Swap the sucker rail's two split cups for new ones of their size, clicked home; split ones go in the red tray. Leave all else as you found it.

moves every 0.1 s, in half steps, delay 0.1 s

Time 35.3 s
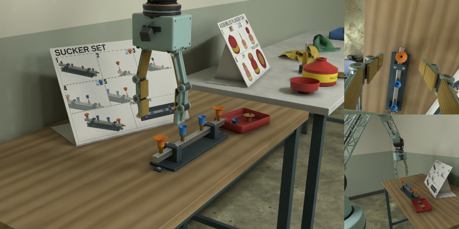C518 R493585523499600500418499557097e577420532

R500444500
R498466500
R500486500
hold
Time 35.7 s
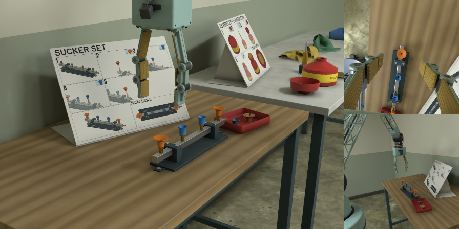C518 R493575523499600500418500557097e584415533

hold
hold
hold
hold
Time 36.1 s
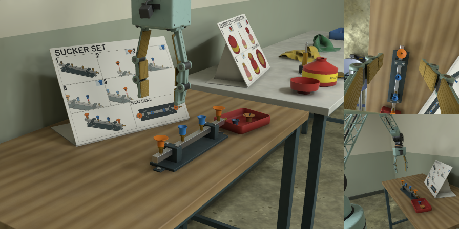C518 R493575523500600500418500557097e583415533

hold
hold
hold
hold
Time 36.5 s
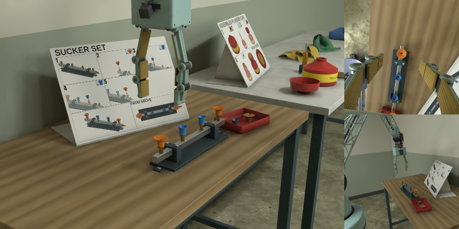C518 R493575523500600500418500557097e583415533

done
